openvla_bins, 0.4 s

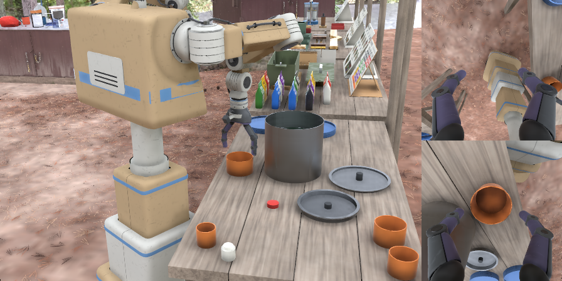R 98 24 1680, 3 93 36, -78 -21 59, 105, tips 0 -61 146, 0 60 146. L -107 -250 1955, 3 93 36, 89 14 -44, 99, tips 0 58 146, 0 -57 147. Base. Camera 722, -3 -93 -36

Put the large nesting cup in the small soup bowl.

129 148 136 128 128 128 181 128 134 128 128 121 128 128 128 128 128 128 128 200 128 128 128 128 128 128 128 128 128
